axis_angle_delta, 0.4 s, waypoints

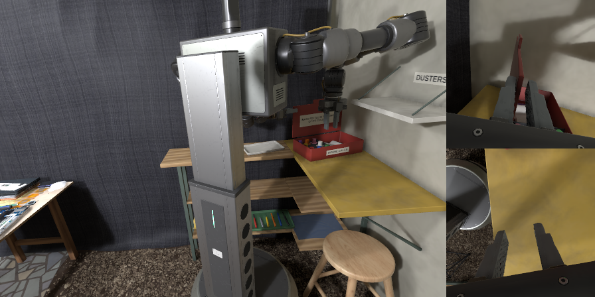R 364 -300 231, 0 0 -100, 73 -69 0, 35. L 579 -67 248, 70 -71 0, -71 -70 0, 14. Base. Camera -736 -471 548, 76 54 -36, 55 -83 -8

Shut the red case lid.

left position: -2.3 -2.4 -0.3; rotation: 0.72 -0.69 -0.10 11.4
base: 0.0 0.0 0.0
